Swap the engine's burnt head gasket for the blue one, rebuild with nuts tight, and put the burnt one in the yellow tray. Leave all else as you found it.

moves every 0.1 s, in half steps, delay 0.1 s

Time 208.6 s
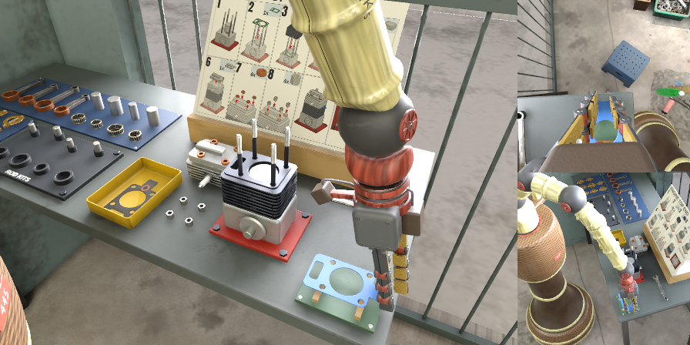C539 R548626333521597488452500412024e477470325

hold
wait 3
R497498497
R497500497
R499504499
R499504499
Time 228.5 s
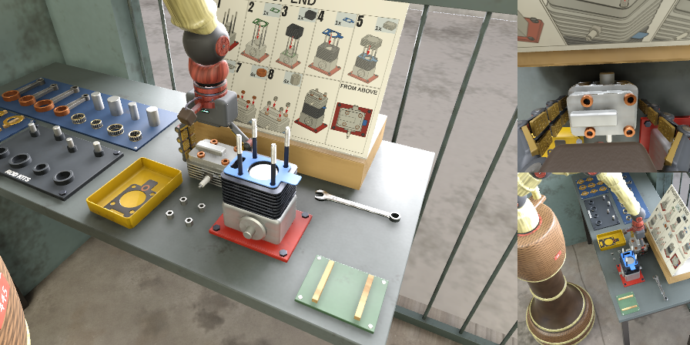C539 R479633421500600500588500453132e445473378

hold
hold
hold
hold
hold
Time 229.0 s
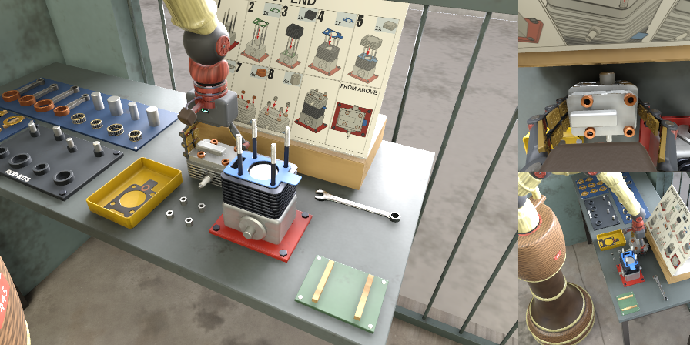C539 R479633421500600500588500453112e445473378

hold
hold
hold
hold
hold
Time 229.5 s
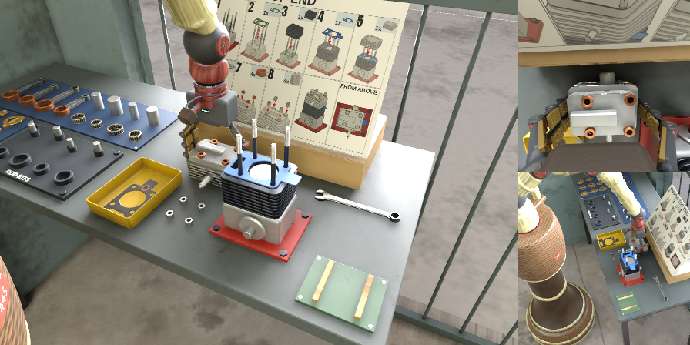C539 R479633421500600500589500454111e446473378

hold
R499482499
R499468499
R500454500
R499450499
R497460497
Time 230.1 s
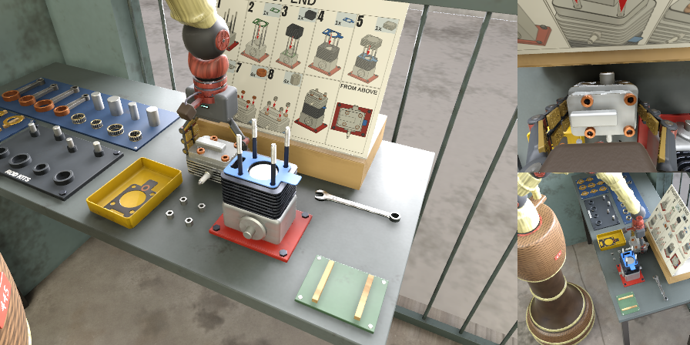C539 R479629421500600500588500453111e445469377

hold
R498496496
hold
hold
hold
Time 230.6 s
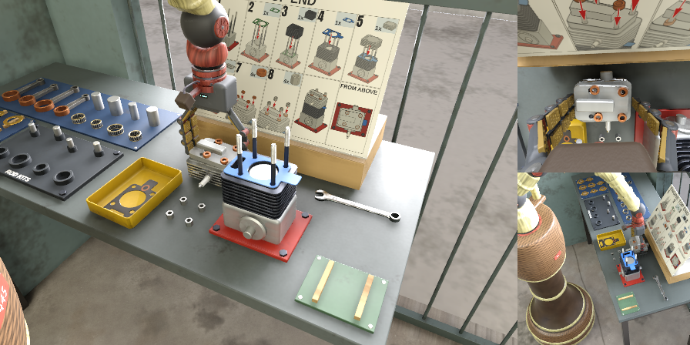C539 R479625421500600500588500453111e444466376

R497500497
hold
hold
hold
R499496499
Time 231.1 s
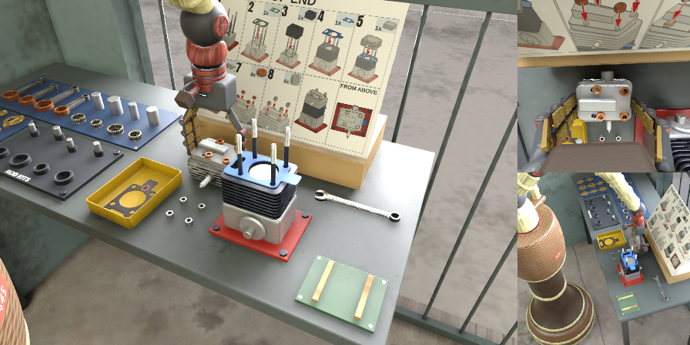C539 R479624421500600500588500453102e444466376

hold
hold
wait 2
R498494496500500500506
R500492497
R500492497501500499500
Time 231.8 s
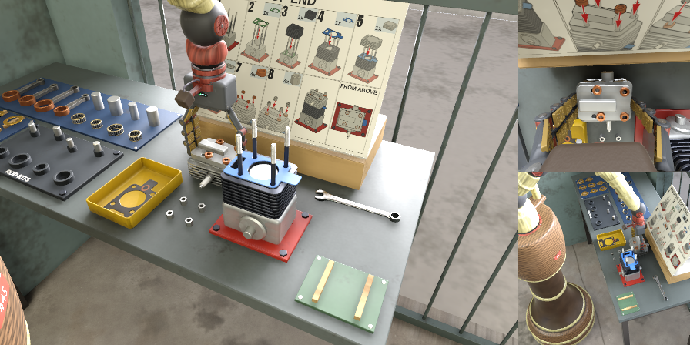C539 R479624421500600500588500453102e444466376

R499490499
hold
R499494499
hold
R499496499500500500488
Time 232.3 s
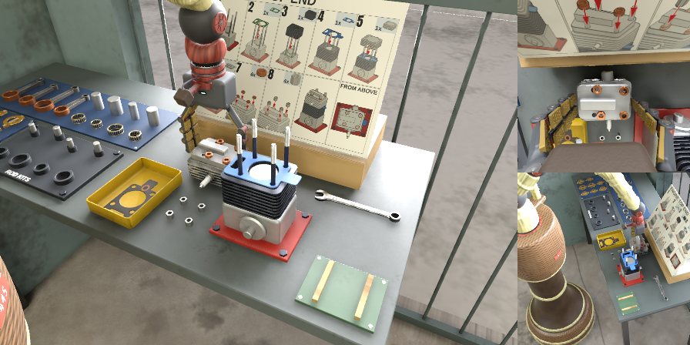C539 R479623421500600500588500453108e444465376

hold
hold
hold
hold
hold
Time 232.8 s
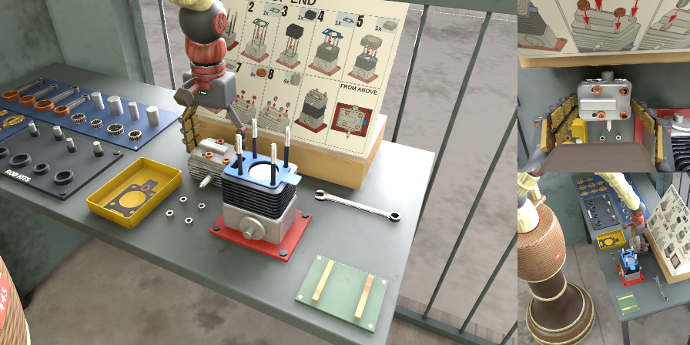C539 R479623421500600500588500453102e443465376

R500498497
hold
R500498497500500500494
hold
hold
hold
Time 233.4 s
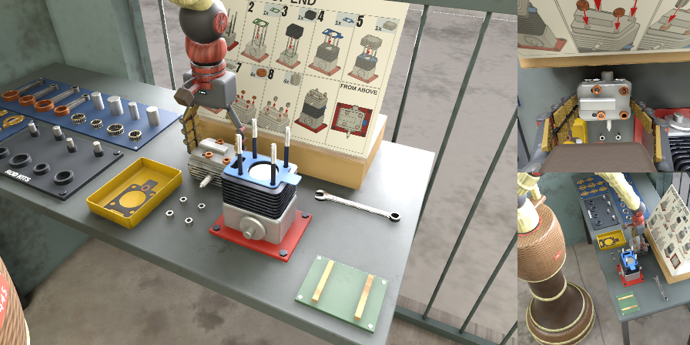C539 R479623421500600500588500453100e444465376

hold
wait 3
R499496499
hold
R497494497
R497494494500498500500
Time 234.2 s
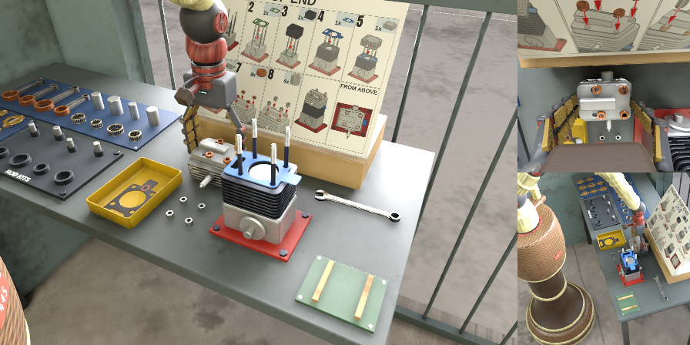C539 R479623422500600500588500453100e444465376

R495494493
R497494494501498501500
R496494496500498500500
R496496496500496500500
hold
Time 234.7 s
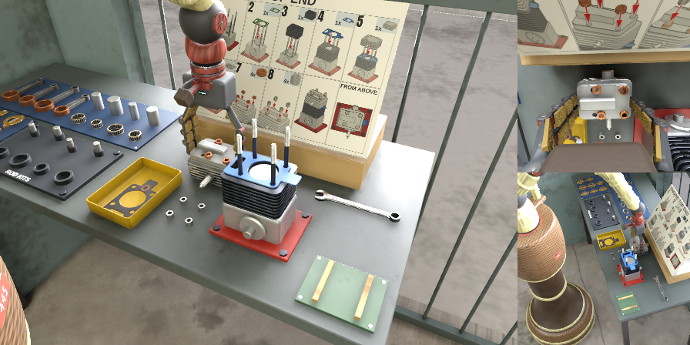C539 R478623421500600500589500455100e443464376

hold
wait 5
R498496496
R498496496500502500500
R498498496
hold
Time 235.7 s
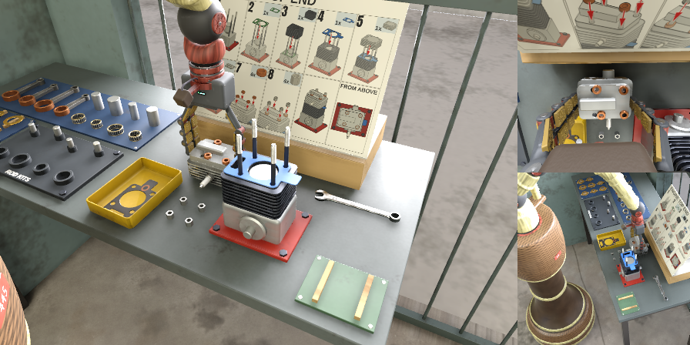C539 R478623421500600500590500456100e443464376

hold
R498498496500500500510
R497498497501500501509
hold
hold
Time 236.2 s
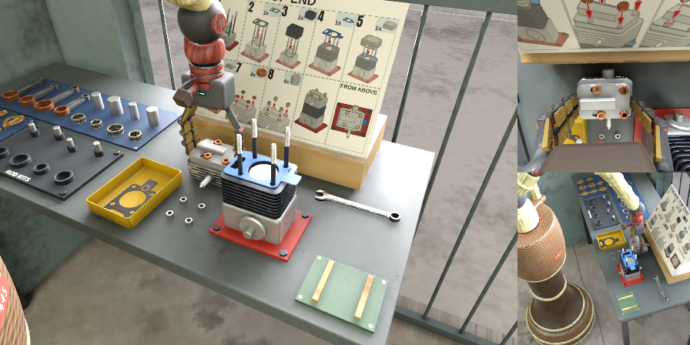C539 R478623420500600500589500455100e443464376

R498498496500500500500
hold
hold
R499496499
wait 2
R499478499
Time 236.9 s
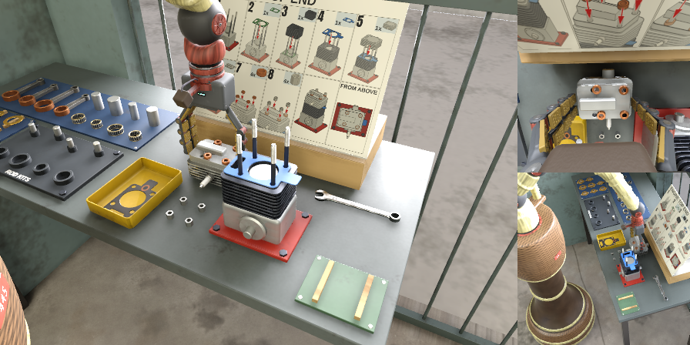C539 R478623420500600500589500455109e444464376

R500458497
R500444497
R497450494500500500460
R488468495500498500460
R480488492500494500460
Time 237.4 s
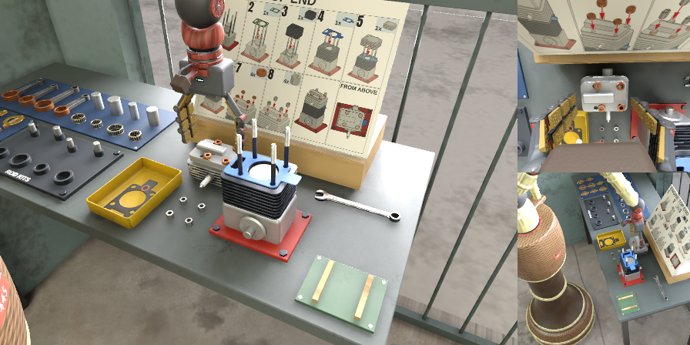C539 R478615420500600501589500455109e442458373

R474500490500494500500
R476498491500494500460
R477496490500494500464
R477498487500492500500
R480506490
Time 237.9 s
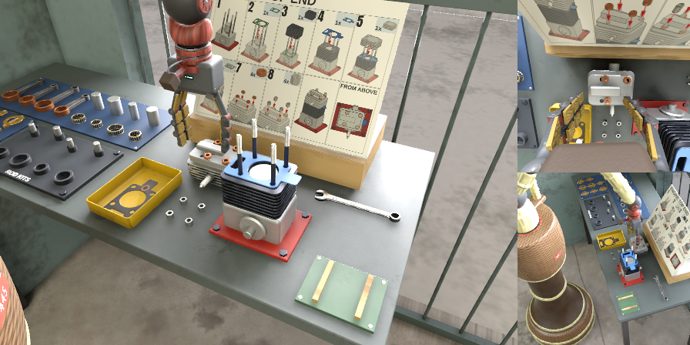C539 R473614419500600500591500460078e439455373

R484512494500496500500
R491510495
R497502497
hold
hold
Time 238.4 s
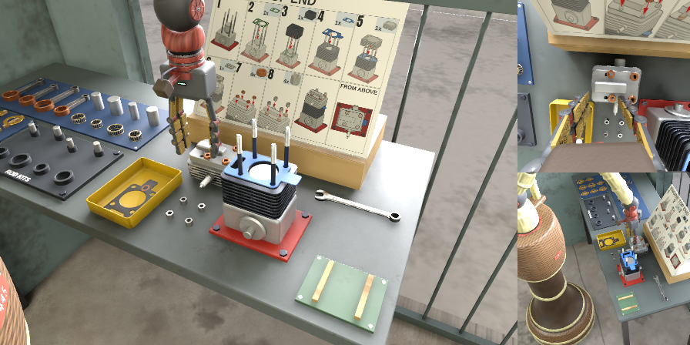C539 R470616418500600500593500463060e438456374

hold
R499498499
R499500499
R500502500
R500502500
R499500499
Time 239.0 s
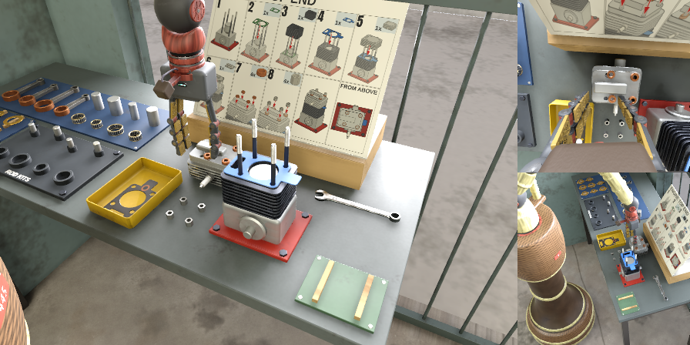C539 R470617418500600500593500462060e438457374

hold
hold
hold
R494498500
R490498502
R487498502
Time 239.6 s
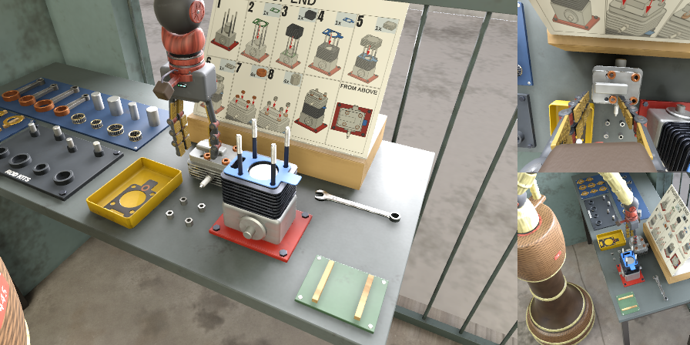C539 R469618418500600500593500462060e438457374

R489496500
R489496500
R490496502
R489496503
R490496502
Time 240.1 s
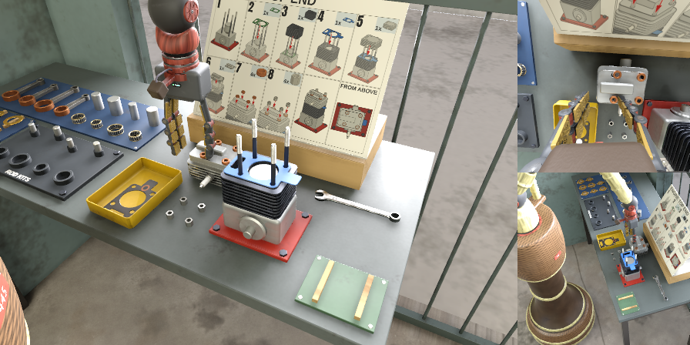C539 R467618419500600500593500462060e437457375

R492496500
hold
hold
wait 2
R501496496
R501494496
